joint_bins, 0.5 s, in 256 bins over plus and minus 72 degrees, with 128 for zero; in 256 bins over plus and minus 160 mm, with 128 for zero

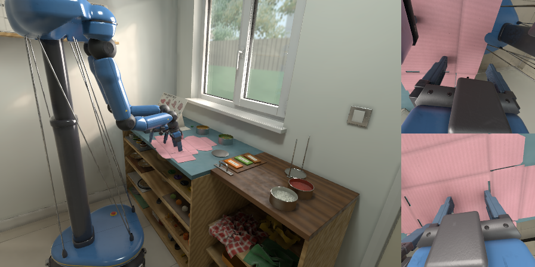R joints -20 8 84 -5 -80 22, 506 -75 837, 21 0 -98, -2 -100 0, 74. L joints -25 9 85 5 -106 -65, 404 41 854, -22 0 -98, -98 2 22, 94. Torso joints 772. Base. Camera -40 -1307 1416, 48 81 -33, 87 -49 5

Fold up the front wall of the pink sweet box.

128 128 128 128 128 128 201 121 111 144 116 154 134 255 128 128 128 128
